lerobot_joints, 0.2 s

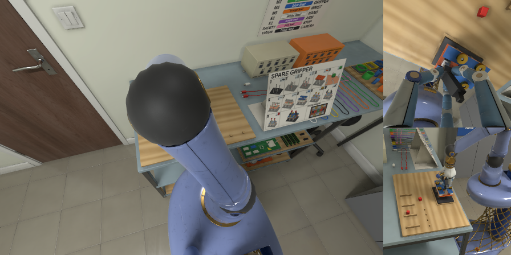R joints -73 23 -71 127 25 48 77, 394 52 144, 0 -6 -100, -1 -100 6, 20, tips 0 -16 145, 16 9 146, -16 9 146. Torso joints 517. Base. Head -15 57. Camera 7 133 728, 52 -14 -84, -27 -96 0
{"j1.pos": -72.9, "j2.pos": 22.7, "j3.pos": -70.9, "j4.pos": 127.0, "j5.pos": 24.8, "j6.pos": 48.0, "j7.pos": 76.8, "grip.pos": 14, "thumb_x.pos": 0.0, "thumb_y.pos": -16.2, "thumb_z.pos": 145.3, "index_x.pos": 16.4, "index_y.pos": 9.3, "index_z.pos": 145.8, "middle_x.pos": -15.8, "middle_y.pos": 9.3, "middle_z.pos": 145.9, "t1.pos": 517.1, "forward.pos": 0.0, "left.pos": 0.0, "turn_left.pos": 0.0, "pan.pos": -15.4, "tilt.pos": 57.2}

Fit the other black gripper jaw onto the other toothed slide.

{"j1.pos": -71.0, "j2.pos": 23.4, "j3.pos": -69.0, "j4.pos": 127.2, "j5.pos": 26.3, "j6.pos": 47.4, "j7.pos": 75.6, "grip.pos": 3, "thumb_x.pos": 0.0, "thumb_y.pos": -4.1, "thumb_z.pos": 138.9, "index_x.pos": -2.4, "index_y.pos": 0.7, "index_z.pos": 135.8, "middle_x.pos": 3.9, "middle_y.pos": 0.8, "middle_z.pos": 134.9, "t1.pos": 517.1, "forward.pos": 0.0, "left.pos": 0.0, "turn_left.pos": 0.0, "pan.pos": -15.4, "tilt.pos": 57.2}
